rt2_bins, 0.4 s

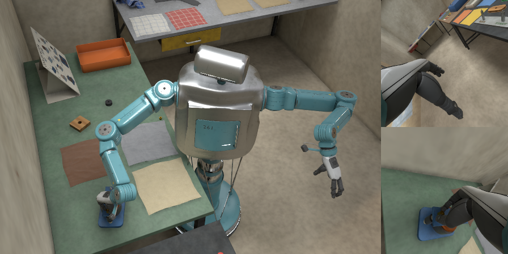R 467 -457 120, 1 0 -100, -50 -86 0, 4, tips 17 34 124, 16 62 125, 6 45 69. L 400 430 282, 0 0 -100, -88 -47 0, 96, tips 15 12 123, 21 -106 124, 4 -106 125. Base. Camera 1261 -132 1512, -68 1 -73, -3 100 3

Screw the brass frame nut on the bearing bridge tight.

0 128 128 128 128 128 128 253 115 132 128 138 124 128 128 128 128 128 128 128 128 128 128 0 128 128 128 128 128 128 128 128 128 128 128 128
